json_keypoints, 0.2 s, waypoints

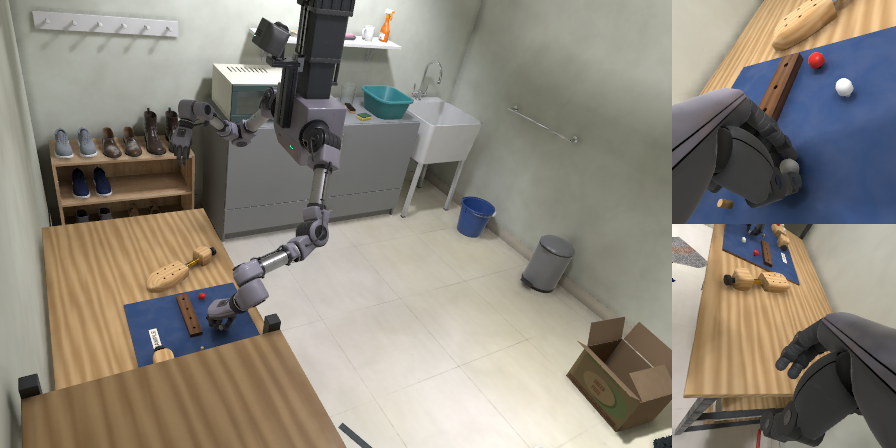R 420 -270 222, 0 0 -100, 50 86 0, 46, tips 15 16 124, 23 78 125, 5 78 125, -11 41 66, -27 38 60. L 501 536 35, 0 0 -100, -71 70 0, 11, tips 15 -32 124, 21 -58 126, 5 -57 125, -11 -40 61, -27 -37 55. Base. Camera 877 1581 1200, -49 -69 -54, -86 47 18
{"right": {"points": [420.0, -270.3, 342.0, 403.7, -298.7, 221.9, 437.0, -241.4, 222.1], "thumb": [14.6, 16.2, 124.0], "index": [23.2, 77.5, 125.4], "middle": [5.0, 77.5, 125.2], "ring": [-11.4, 40.5, 65.6], "little": [-27.1, 38.0, 59.6]}, "left": {"points": [500.0, 535.9, 155.0, 489.7, 546.6, 34.9, 511.3, 525.1, 35.0], "thumb": [14.8, -32.2, 124.3], "index": [21.4, -58.3, 126.0], "middle": [5.0, -57.1, 125.1], "ring": [-11.4, -40.2, 60.9], "little": [-27.1, -37.4, 55.5]}, "base": [0.0, 0.0, 0.000]}

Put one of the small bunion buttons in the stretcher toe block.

{"right": {"points": [420.5, -270.2, 341.9, 404.2, -298.6, 221.8, 437.5, -241.3, 222.0], "thumb": [14.7, 15.6, 123.8], "index": [23.3, 77.4, 124.7], "middle": [5.0, 77.7, 125.4], "ring": [-11.5, 40.5, 65.7], "little": [-27.4, 37.9, 59.7]}, "left": {"points": [503.0, 527.7, 186.0, 495.4, 535.0, 66.0, 509.6, 520.9, 65.9], "thumb": [16.7, -44.5, 120.7], "index": [20.4, -50.3, 123.2], "middle": [5.0, -52.4, 122.7], "ring": [-11.4, -41.2, 57.9], "little": [-27.1, -37.4, 53.5]}}
